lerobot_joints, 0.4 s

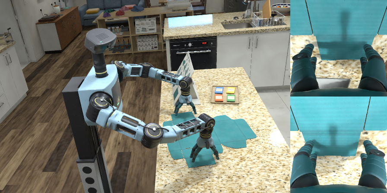R joints 63 18 -70 57 63 -87 26, 568 -141 946, -4 -1 -100, 99 17 -4, 112, tips 19 -66 131, 19 66 131, -19 66 131, -19 -66 131. L joints 52 55 -64 87 71 -84 37, 487 327 946, -5 -1 -100, -99 -16 5, 112, tips 19 66 131, 19 -66 131, -19 -66 131, -19 66 131. Torso joints 831. Base. Camera 450 -1351 1969, -12 88 -46, 99 8 -10
{"right_j1.pos": 63.0, "right_j2.pos": 18.0, "right_j3.pos": -69.6, "right_j4.pos": 57.2, "right_j5.pos": 63.3, "right_j6.pos": -87.3, "right_j7.pos": 26.1, "right_grip.pos": 100, "right_thumb_x.pos": 18.6, "right_thumb_y.pos": -66.0, "right_thumb_z.pos": 131.1, "right_index_x.pos": 18.6, "right_index_y.pos": 66.0, "right_index_z.pos": 131.1, "right_middle_x.pos": -18.6, "right_middle_y.pos": 66.0, "right_middle_z.pos": 131.1, "right_ring_x.pos": -18.6, "right_ring_y.pos": -65.9, "right_ring_z.pos": 131.1, "left_j1.pos": 51.9, "left_j2.pos": 55.1, "left_j3.pos": -64.4, "left_j4.pos": 86.6, "left_j5.pos": 71.1, "left_j6.pos": -84.3, "left_j7.pos": 37.5, "left_grip.pos": 100, "left_thumb_x.pos": 18.5, "left_thumb_y.pos": 66.2, "left_thumb_z.pos": 130.8, "left_index_x.pos": 18.6, "left_index_y.pos": -66.1, "left_index_z.pos": 131.1, "left_middle_x.pos": -18.6, "left_middle_y.pos": -66.1, "left_middle_z.pos": 131.1, "left_ring_x.pos": -18.6, "left_ring_y.pos": 66.0, "left_ring_z.pos": 131.1, "t1.pos": 830.6, "forward.pos": 0.0, "left.pos": 0.0, "turn_left.pos": 0.0}

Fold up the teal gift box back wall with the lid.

{"right_j1.pos": 62.7, "right_j2.pos": 17.5, "right_j3.pos": -69.7, "right_j4.pos": 56.4, "right_j5.pos": 63.0, "right_j6.pos": -86.6, "right_j7.pos": 25.8, "right_grip.pos": 100, "right_thumb_x.pos": 18.6, "right_thumb_y.pos": -65.8, "right_thumb_z.pos": 131.2, "right_index_x.pos": 18.6, "right_index_y.pos": 65.7, "right_index_z.pos": 131.2, "right_middle_x.pos": -18.6, "right_middle_y.pos": 65.7, "right_middle_z.pos": 131.2, "right_ring_x.pos": -18.6, "right_ring_y.pos": -65.7, "right_ring_z.pos": 131.2, "left_j1.pos": 51.5, "left_j2.pos": 54.9, "left_j3.pos": -64.5, "left_j4.pos": 86.1, "left_j5.pos": 70.9, "left_j6.pos": -83.7, "left_j7.pos": 37.2, "left_grip.pos": 100, "left_thumb_x.pos": 18.5, "left_thumb_y.pos": 66.6, "left_thumb_z.pos": 130.9, "left_index_x.pos": 18.6, "left_index_y.pos": -66.1, "left_index_z.pos": 131.0, "left_middle_x.pos": -18.6, "left_middle_y.pos": -66.1, "left_middle_z.pos": 131.0, "left_ring_x.pos": -18.6, "left_ring_y.pos": 66.1, "left_ring_z.pos": 131.0, "t1.pos": 830.6, "forward.pos": 0.1, "left.pos": 0.0, "turn_left.pos": 0.0}
